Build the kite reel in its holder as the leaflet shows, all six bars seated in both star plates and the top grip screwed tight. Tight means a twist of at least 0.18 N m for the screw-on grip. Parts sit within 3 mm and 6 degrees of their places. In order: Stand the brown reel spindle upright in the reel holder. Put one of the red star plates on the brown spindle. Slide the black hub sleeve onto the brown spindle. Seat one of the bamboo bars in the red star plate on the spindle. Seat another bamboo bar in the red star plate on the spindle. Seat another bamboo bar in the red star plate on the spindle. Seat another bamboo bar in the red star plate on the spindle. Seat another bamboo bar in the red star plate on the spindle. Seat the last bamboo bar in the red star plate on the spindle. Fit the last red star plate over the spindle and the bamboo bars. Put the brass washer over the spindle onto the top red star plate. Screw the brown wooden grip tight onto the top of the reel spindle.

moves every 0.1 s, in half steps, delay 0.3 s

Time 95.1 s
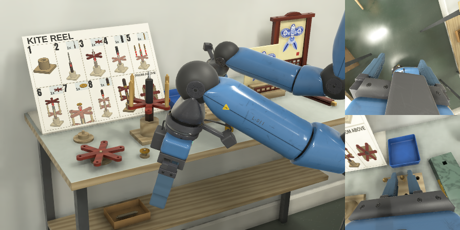C523 R521650642468574559588500548028e609609566 L496631467474597505518500598094e585605455

R501500498500500500472
hold
hold
hold
hold
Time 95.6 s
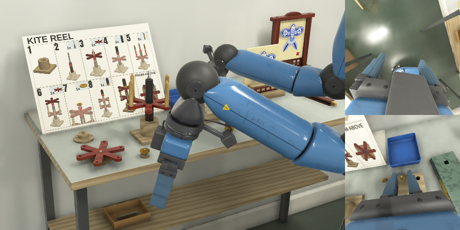C523 R521651642468574559588500548028e608609566 L497631466474597505518500598094e585605455

hold
hold
hold
R500498500
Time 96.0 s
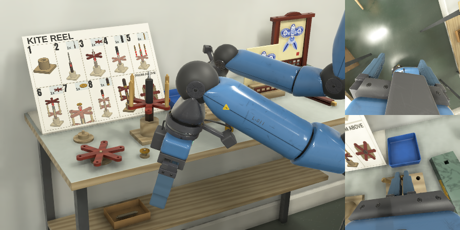C523 R521651642468574559588500548011e609609566 L497631466474597505518500598094e585605455

R500490500
R500480500
R500462500
R500446500
R498432499
R493422496
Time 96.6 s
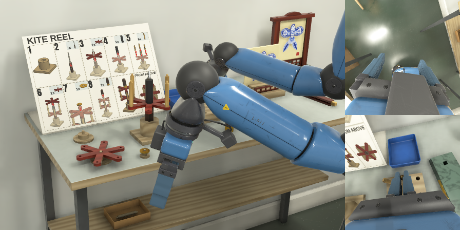C523 R521649642468574559587500548011e608609566 L496631467474597505518500598094e585605455

R482422487500498500500
R465430476500494500500
R443456461500490500500
R423478447500488500500
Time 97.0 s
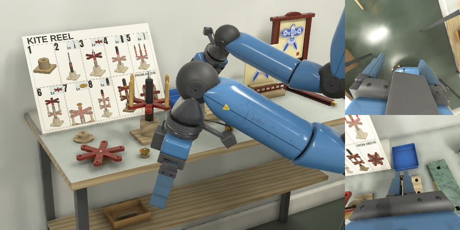C523 R520634641467574559587500549011e606609567 L497631467474597505518500598094e585605455

R414490438500486500500
R413492437498486499500
R414492438498486499500
R420490441500486500500
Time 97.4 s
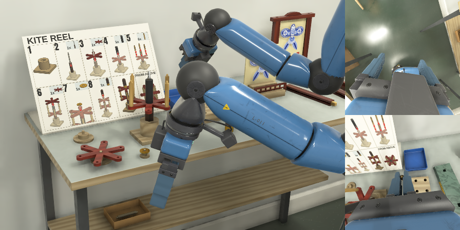C523 R509624633464574557584500554011e598607569 L497631467474597505518500598094e585605455

R438492454499490502500
R459496469499492502500
R480502486
R495504497
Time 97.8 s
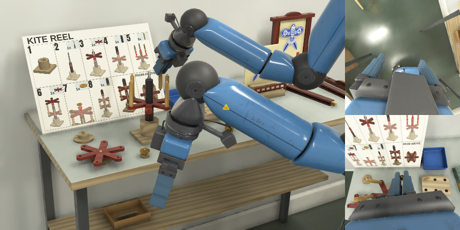C523 R490622620459574553578499562011e587603568 L496631467474597505518500598094e585605455

R502504501
R502504501
R502502501
hold
